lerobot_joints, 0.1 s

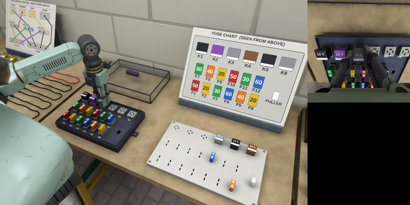R joints -82 106 75 112 69 97 -35, 622 163 57, 0 0 -100, 2 -100 0, 27. Torso joints 584. Base. Camera 80 -411 675, 65 39 -65, 47 -88 -5
{"j1.pos": -81.6, "j2.pos": 105.8, "j3.pos": 74.9, "j4.pos": 112.1, "j5.pos": 69.3, "j6.pos": 97.4, "j7.pos": -35.1, "grip.pos": 22, "t1.pos": 583.7, "forward.pos": 0.0, "left.pos": 0.0, "turn_left.pos": 0.0}

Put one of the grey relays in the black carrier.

{"j1.pos": -81.6, "j2.pos": 105.0, "j3.pos": 76.2, "j4.pos": 112.7, "j5.pos": 70.3, "j6.pos": 96.6, "j7.pos": -35.3, "grip.pos": 0, "t1.pos": 582.8, "forward.pos": 0.1, "left.pos": 0.0, "turn_left.pos": 0.0}
